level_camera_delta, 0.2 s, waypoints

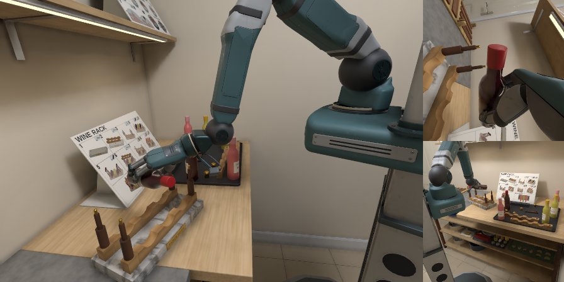R -192 280 510, -64 71 30, -69 -36 -63, 43, tips 16 18 124, 21 75 125, 4 76 125. Base. Camera 462, -1 34 94, 100 4 0

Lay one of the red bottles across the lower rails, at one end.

R489531438524479512486t501524495i499486497m500492498 B500500500
